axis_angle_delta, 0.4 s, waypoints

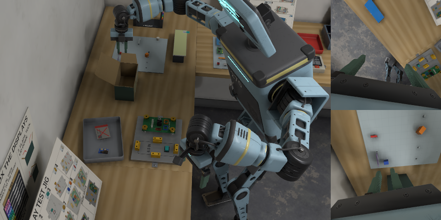R 453 -593 103, 3 10 -99, -95 32 0, 25. L 512 361 306, 0 0 -100, 17 -98 0, 110. Base. Camera 958 1077 1430, -30 -64 -71, -93 38 5

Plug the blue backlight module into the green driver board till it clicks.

right position: -0.2 0.1 -7.4; rotation: 0.08 -0.10 -0.99 3.5
left position: 0.0 0.0 0.0
base: 0.0 0.0 0.0
